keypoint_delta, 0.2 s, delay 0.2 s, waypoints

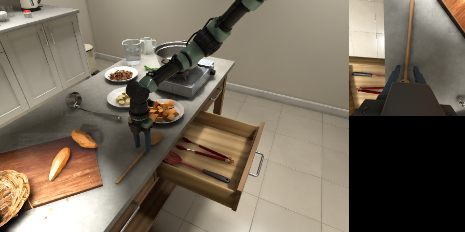R -118 627 647, 0 100 0, -88 0 47, 36. Camera 813, 0 60 80, 100 0 0

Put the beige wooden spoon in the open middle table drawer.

R500522498500500501500500500
